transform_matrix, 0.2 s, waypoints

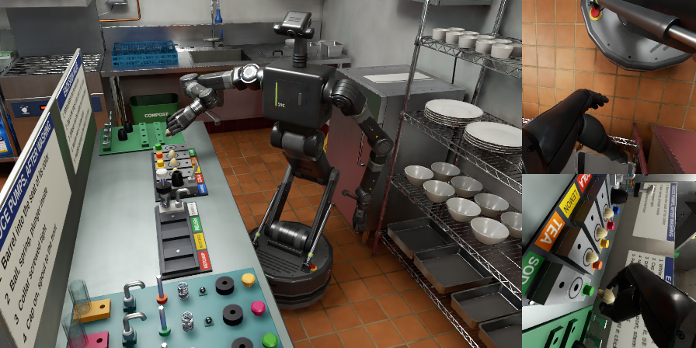R 418 -395 1016, 27 -77 -58, 94 34 -1, 13, tips 15 28 124, 15 68 125, 6 44 67, -10 42 59, -22 41 54. L -223 321 428, -73 0 -68, -68 0 73, 96, tips 15 12 123, 21 -106 124, 4 -106 125, -13 -107 122, -28 -104 102. Base. Camera 1556 710 1705, -75 -43 -50, -51 86 2
right matrix: -0.205 0.941 0.270 0.418 0.543 0.339 -0.768 -0.395 -0.814 -0.011 -0.581 1.016; gripper: 0.013; thumb: 0.015 0.028 0.124; index: 0.015 0.068 0.125; middle: 0.006 0.044 0.067; ring: -0.010 0.042 0.059; little: -0.022 0.041 0.054
left matrix: -0.002 -0.683 -0.731 -0.223 -1.000 0.001 0.002 0.321 0.000 0.731 -0.683 0.428; gripper: 0.096; thumb: 0.015 0.012 0.123; index: 0.021 -0.106 0.124; middle: 0.004 -0.106 0.125; ring: -0.013 -0.107 0.122; little: -0.028 -0.104 0.102
base: 0.000 0.000 0.000

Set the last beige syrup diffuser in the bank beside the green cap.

right matrix: -0.174 0.935 0.308 0.417 0.413 0.353 -0.839 -0.396 -0.894 -0.019 -0.448 0.992; gripper: 0.000; thumb: 0.016 0.034 0.122; index: 0.015 0.063 0.124; ring: -0.010 0.042 0.058; little: -0.021 0.041 0.053
left matrix: -0.002 -0.683 -0.731 -0.223 -1.000 0.002 0.001 0.321 0.000 0.731 -0.683 0.428
